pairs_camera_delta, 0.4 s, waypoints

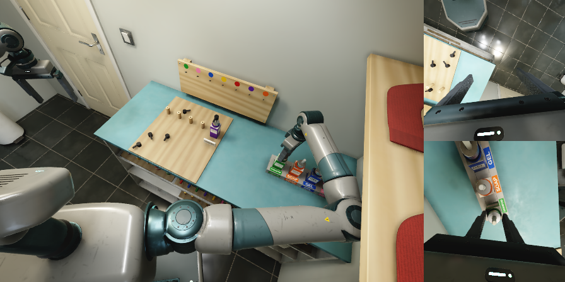R 345 72 897, -4 57 82, -80 48 -37, 47. L -658 -180 803, -4 57 82, -99 7 -9, 128. Base. Camera 894, 4 -56 -82

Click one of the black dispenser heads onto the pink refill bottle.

R: position x=-12 y=-29 z=-37 rotation rx=+0.0 ry=-0.9 rz=-1.1 grip=+1 | L: position x=+0 y=+0 z=+0 rotation rx=+0.1 ry=+0.0 rz=+0.0 | base forward=+0 left=+0 turn_left=+0.0
